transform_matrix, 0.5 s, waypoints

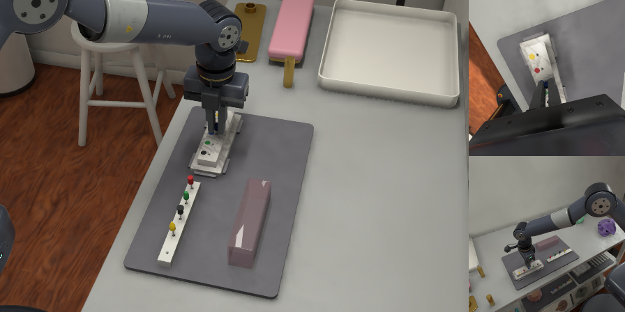R 425 470 61, -1 0 -100, 100 4 -1, 9. Camera 691 -339 833, -19 68 -71, 96 27 0
matrix: -0.042 0.999 -0.010 0.425 0.999 0.042 -0.001 0.470 0.000 -0.010 -1.000 0.061; gripper: 0.009

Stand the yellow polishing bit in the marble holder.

matrix: -0.042 0.999 -0.012 0.426 0.999 0.042 -0.003 0.470 -0.002 -0.012 -1.000 0.061; gripper: 0.019
